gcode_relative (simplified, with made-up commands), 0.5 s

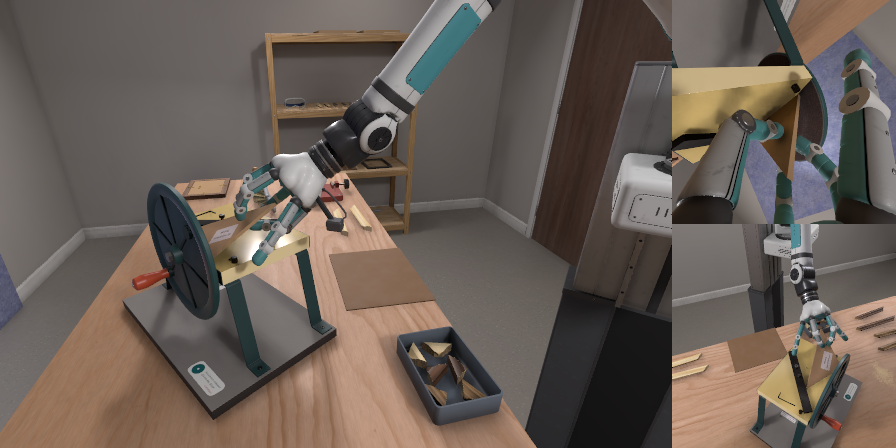R 449 -608 253, 56 -60 -57, 39 -42 82, 16, tips 0 -14 141, 98 -32 141, 10 13 142, -10 13 142, -96 -31 142. Camera 832 -150 498, -74 -53 -41, -58 82 -1

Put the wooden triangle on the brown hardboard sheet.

G91 G1 X4.1 Y-6.1 Z-0.3 A0.0 B0.1 C4.6 S5.0
M100 (thumb) 0.0 4.9 -0.7
M100 (index) -2.7 1.3 1.5
M100 (middle) -3.2 -4.0 -0.7
M100 (ring) 3.4 -4.2 -0.8
M100 (little) 1.9 1.1 0.4
